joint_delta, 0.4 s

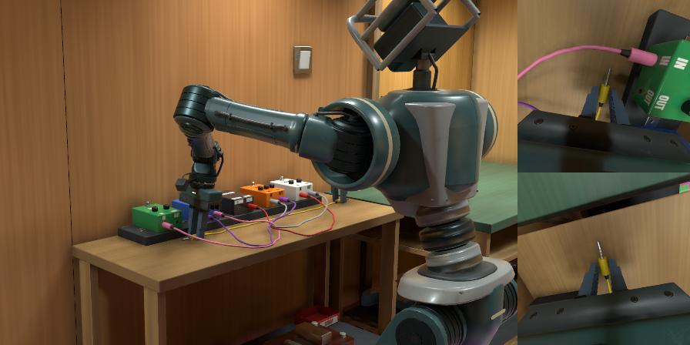R joints 100 51 -119 80 -85 73 -62, 525 -374 16, 1 -10 -100, -100 0 -1, 20. L joints 105 31 -126 87 -82 66 -39, 527 210 15, 7 11 -99, 100 0 7, 20. Torso joints 366. Base. Camera -711 1244 465, 69 -70 -18, -71 -70 1

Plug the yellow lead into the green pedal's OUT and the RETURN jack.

R497500500499499497500500 L497500499499498497501500 B500500500
